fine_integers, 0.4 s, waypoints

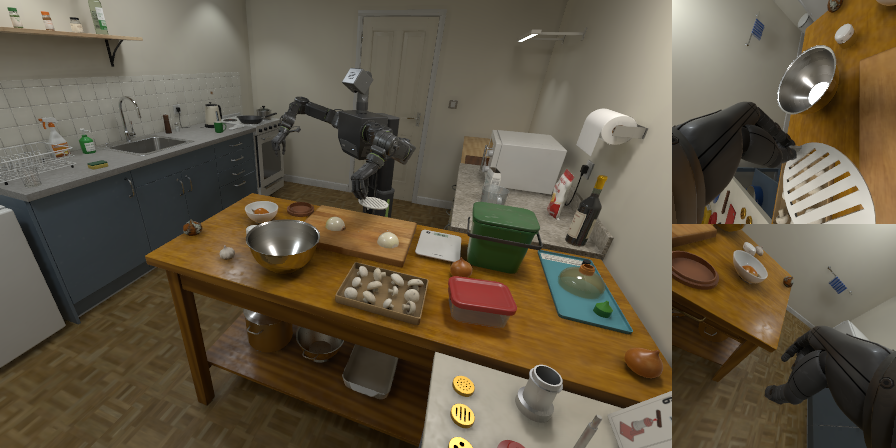R 477 -171 193, 0 1 -100, 87 50 1, 26, tips 13 13 105, 12 65 105, 5 36 62, -9 34 55, -18 32 50. L 459 709 264, 0 21 -98, -100 3 0, 0, tips 12 -31 105, 17 -43 106, 4 -44 105, -11 -38 102, -24 -40 92. Base. Camera 1017 1613 693, -41 -79 -46, -90 44 3
47741,-17075,19297,-15752,-27180,-98,2553,1255,1277,10468,1245,6549,10522,549,3631,6246,-870,3389,5525,-1814,3239,5036,45908,70871,26391,-20745,21450,2243,0,1236,-3115,10486,1730,-4261,10552,382,-4442,10537,-1088,-3810,10171,-2361,-3977,9194,0,0,0

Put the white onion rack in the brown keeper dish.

47698,-17134,19304,-15762,-27193,-69,2533,1265,1241,10441,1245,6531,10520,551,3632,6256,-884,3402,5463,-1770,3287,5007,45840,70810,26463,-20740,21437,2233,0,1433,-4632,9960,1735,-3735,10273,394,-4113,10396,-1084,-3795,10163,-2352,-3974,9194,-874,-4986,-1428
